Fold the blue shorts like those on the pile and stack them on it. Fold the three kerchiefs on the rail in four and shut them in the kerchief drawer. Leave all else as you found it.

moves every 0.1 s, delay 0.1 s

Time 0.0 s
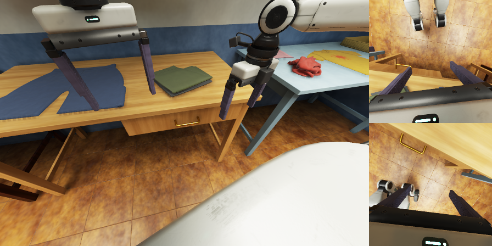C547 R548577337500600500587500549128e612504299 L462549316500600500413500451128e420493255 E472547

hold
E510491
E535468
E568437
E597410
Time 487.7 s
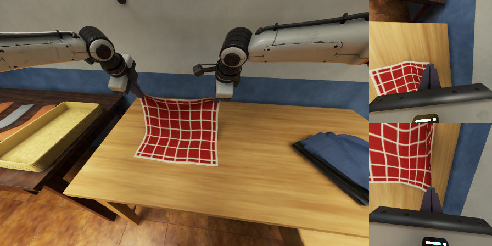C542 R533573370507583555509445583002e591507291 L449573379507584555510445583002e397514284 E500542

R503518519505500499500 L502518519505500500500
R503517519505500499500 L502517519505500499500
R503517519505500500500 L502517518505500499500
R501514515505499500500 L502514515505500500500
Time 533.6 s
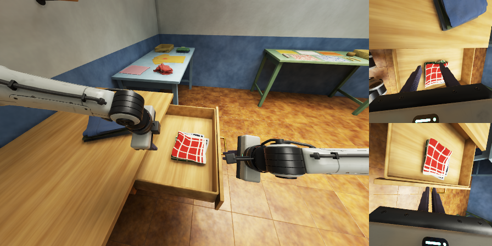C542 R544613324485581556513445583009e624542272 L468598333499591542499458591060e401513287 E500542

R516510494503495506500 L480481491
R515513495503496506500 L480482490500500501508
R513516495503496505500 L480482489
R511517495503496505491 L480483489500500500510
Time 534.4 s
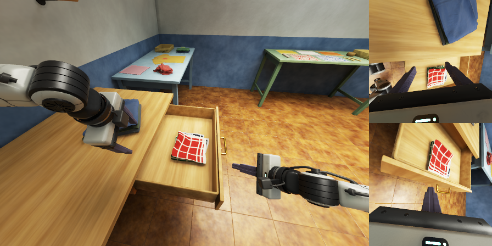C542 R554626320464572560513440579000e636545246 L451583324499590543499457590098e383510269 E500542

R498524499502498504500 L477487489
R497525500502498503500 L477488489500499500513
R495527499501497502500 L478489489
R493526500501497502500 L480490490500500500505
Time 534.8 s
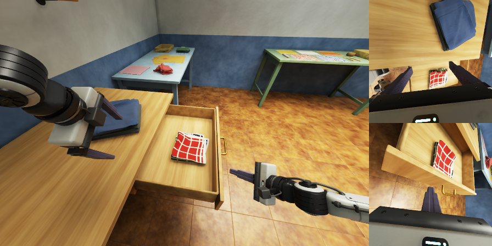C542 R553637320458568560513439578000e635549246 L441577319499591542498458591123e375513258 E500542

R493521500501499502500 L485494492
R494515500500499502500 L490497495
R497508500 L495499498
R499502500500500500500
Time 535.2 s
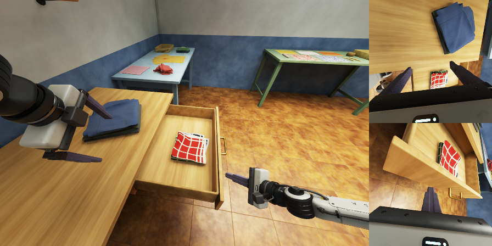C542 R550646320454566559513439578000e633556249 L435574315499591542499458591128e370517250 E500542

hold
L500500500
hold
R497500501
R494500501e498500507
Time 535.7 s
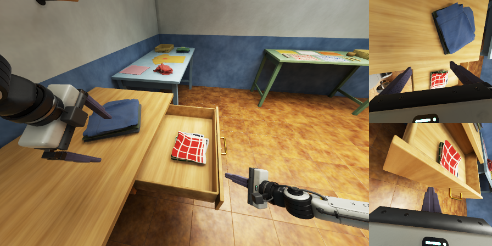C542 R550646320455566560513439578000e633556250 L435574315499591542499458591128e370517250 E500542

R493500501
R494500501
R494500500
R493500501
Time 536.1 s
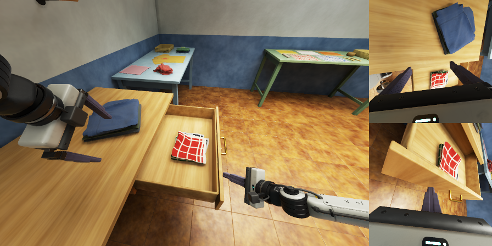C542 R547646320455566560513439578000e632556252 L435574315499591542499458591128e370517250 E500542

R492500501
R491500502
R489500502
R487500502
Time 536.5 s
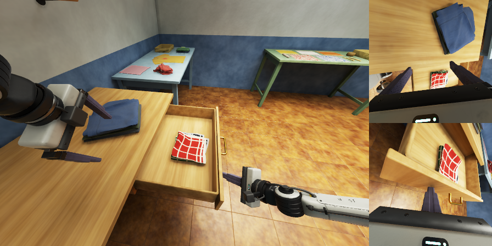C542 R544646321455566560513439578000e631558255 L435574315499591542499458591128e370517250 E500542

R479499503
R475499504
R472499504501499501500
R471499504
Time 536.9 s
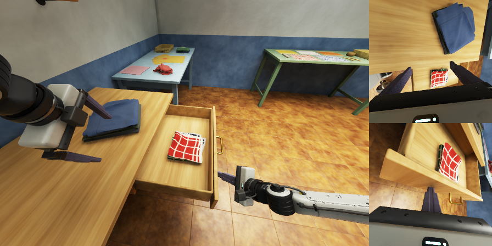C542 R538646322456567560513438578000e628560259 L435574315499591542499458591128e370517250 E500542

R469499504
R469499504e484509521
R468499504
R468499504
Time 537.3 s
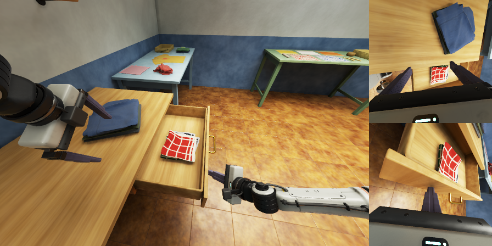C542 R528646324457567561513438577000e622565266 L435574315499591542499458591128e370517250 E500542

R468499504
R468499504
R468498504
R468498504
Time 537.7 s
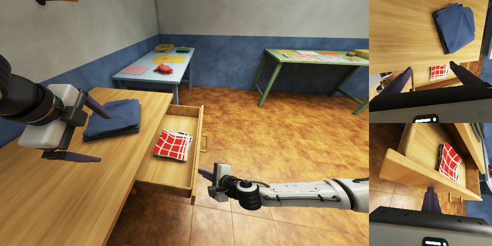C542 R517646325457567561513438577000e614569273 L435574315499591542499458591128e370517250 E500542

R468498504 L499500500
R468498504e478506516
R468498504
R468498504
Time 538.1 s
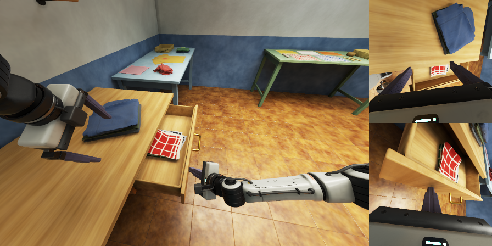C542 R506646327457567561513438577000e606573280 L435574315499591542499458591128e370517250 E500542

R469498504
R469498504
R468498504
R468498504
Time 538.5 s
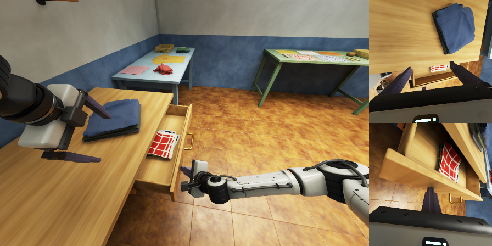C542 R495646329457567561513438577000e596576284 L435574315499591542499458591128e370517250 E500542

R469498504
R469498504e475503510
R468498504
R468498504
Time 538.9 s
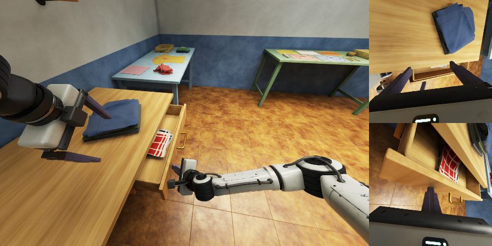C542 R484646330457567561513438577000e586578288 L435574315499591542499458591128e370517250 E500542

R469498504
R469498504
R469498504
R469498504
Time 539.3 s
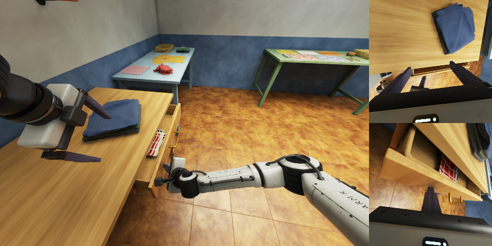C542 R473646332457567561513438577000e576579290 L435574315499591542499458591128e370517250 E500542

R473498503
R478498502e484499503
R483498502
R485498501
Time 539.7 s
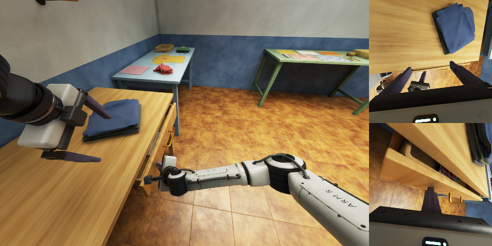C542 R465646333457567561513438577000e567580291 L435574315499591542499458591128e370517250 E500542

R488498501
R489498501
hold
hold
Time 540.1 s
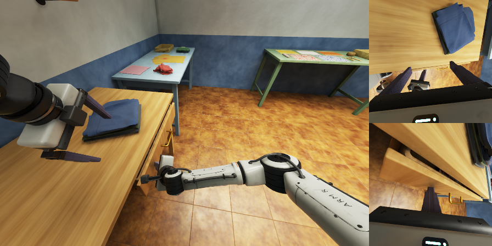C542 R462646334457567561513438577000e564580292 L435574315499591542499458591128e370517250 E500542

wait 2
R492498500
R491498501
R490498501
R491498501
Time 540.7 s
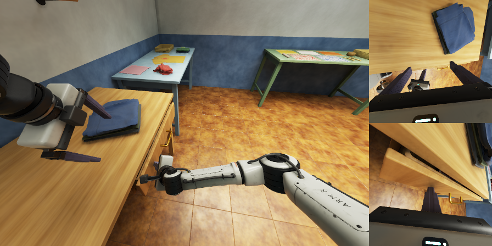C542 R462646334456567560513438577000e563580292 L435574315499591542499458591128e370517250 E500542

R491498501
R490498501
R490498501
R490498501
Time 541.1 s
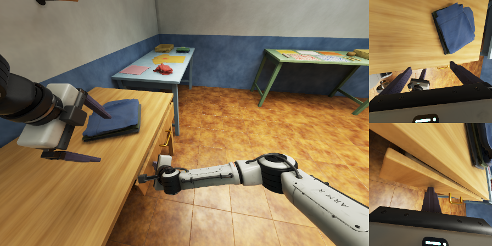C542 R460646334456567560513438577000e562580292 L435574315499591542499458591128e370517250 E500542

R491498501
R491498501
R491498501
R490498501
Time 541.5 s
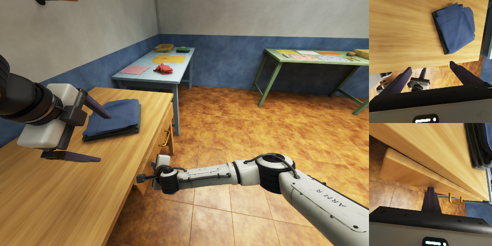C542 R459646334456567560513438577000e560580292 L435574315499591542499458591128e370517250 E500542

R490498501
R490498501
R491498501
R491498501
